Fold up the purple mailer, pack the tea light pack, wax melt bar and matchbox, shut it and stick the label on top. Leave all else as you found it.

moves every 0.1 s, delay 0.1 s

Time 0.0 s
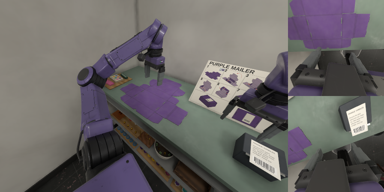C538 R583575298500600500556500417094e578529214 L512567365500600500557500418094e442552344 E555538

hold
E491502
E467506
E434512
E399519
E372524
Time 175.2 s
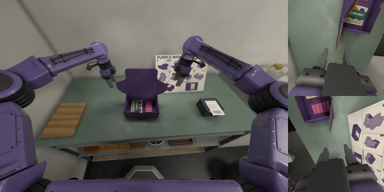C548 R552601365493600500501500600051e598557293 L448608369507600500499500400050e405549295 E500549

Le491526505
Le493523504
hold
hold
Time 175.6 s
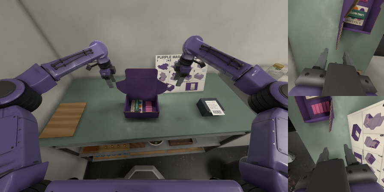C548 R552601365493600500501500600051e598557293 L448608369507600500499500400050e403556296 E500549

hold
hold
hold
R490508498499507500493 L507508502499502500483
R479517496499515500486e494504505 L515515503497503500473
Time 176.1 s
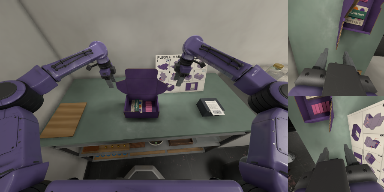C548 R551601365493600500502500600043e598557294 L449608369507600500499500400045e403557297 E500549

R470524494498521499500e490505507 L522522503
R467526495498521499488 L523522502498501500497
R467527498499517500500 L519518500
R466528500499512500495 L513512499
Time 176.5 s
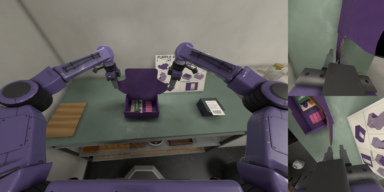C548 R542608364494600500523502597025e595558295 L455614370506600497497497400020e407559299 E500549

R473524502
R480518503500503500480 L503503499501500499480
R490509503
hold
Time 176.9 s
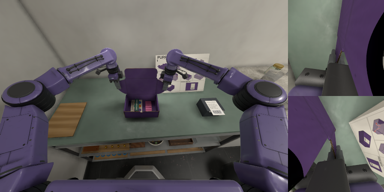C548 R534615365494600500531502595006e589559299 L457616370506600498497498400006e408560301 E500549

hold
hold
hold
R496506500499501501500 L503500500499499500500
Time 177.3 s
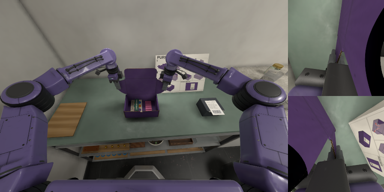C548 R534615365494600501532501595006e589559299 L457616370506600498497498400006e408560301 E500549

R495506496499509501500 L504500496499489500500
R493506492500518500500e504498498 L504500491500477500500
R492506489500525500500 L505500487500468500500
R491506489500528500500 L507500484500464500500e489489492
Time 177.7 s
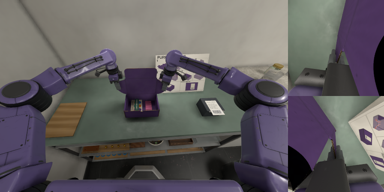C548 R533615363494600502547501588006e591558298 L457616367506600500517499402006e406558299 E500549

R491505489499529500500 L509500484500463500500e492489493
R490505490499529500500 L510500485500463500500
R490505491499529500500 L511501487500463500500
R489505491499529500500 L513500488500463500500
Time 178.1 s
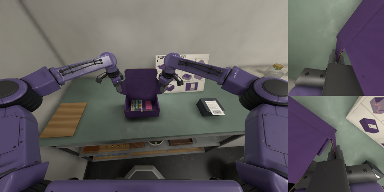C548 R531615360495600505571500571006e592555297 L459616363505600503552500415006e404555297 E500549

R489505492499529500500e493491500 L514500489500463500500e504485497
R489505493499530499500e491492501 L515500490500463500500e507486498
R488505495499530499500 L516501491500463500500e509486499
R488505496499530499500 L517501493500463500500e513485500
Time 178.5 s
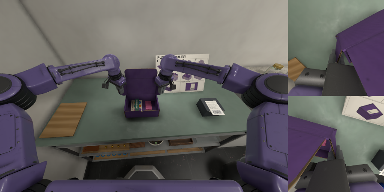C548 R526615357497600507592500538006e589551297 L463616358503600506586500449006e405549295 E500549

R487505497499529500500 L518501494500463500500e516484501
R488505498499529500500 L518500496500464500500e518485501
R488505499499529500500 L518500498500464500500e520485502
R489506500500528500500 L517501499501466500500e520486501
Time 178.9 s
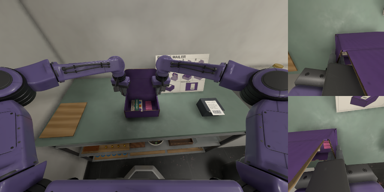C548 R522615356499600508600501505006e584547297 L469616357500600507599501490006e410543295 E500549

R492508497506521500500 L513504497507475499500
R496512494513511500500 L507508494514487499500
R500515490520504500500 L504511490520496500500
R501517488523500500500 L501513489523499500500e487486485
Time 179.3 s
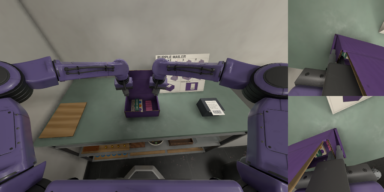C548 R520617354501598521599502487006e585542294 L472618355499598521599499511006e411538292 E500549

R501518488524500499500e510489489 L501514489525500500500e490487486
R501519489525500499500e504490492 L500515490525500500500e495488489
R500518490524500499500e499492496 L500516490525500500500e501490493
R500517491523500499500e494494499 L501515491523500499500
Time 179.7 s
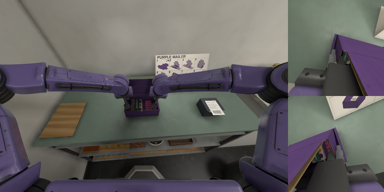C548 R520623351500587549599506489006e588539291 L471623351498587549599496511006e409534288 E500549

R500513494518500499500 L501512493518501499500
R500510496513501499500 L502509495513501499500
R500505499507501499500 L501505497507501499500
hold
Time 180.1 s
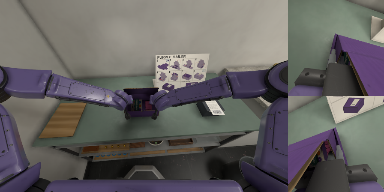C548 R519626349500577563599508490006e586538291 L471626350498578563599494510006e410534289 E500549

hold
hold
R501501500500500499518
hold
hold
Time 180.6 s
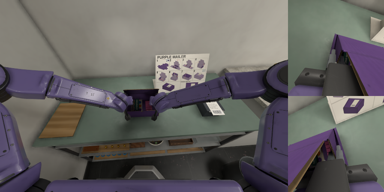C548 R519627349500576565599508490024e586538291 L472627349499577564599494509006e411534289 E500549

L500500500500500499500
R500497498500501499504
R501483486
R504467474499500501500
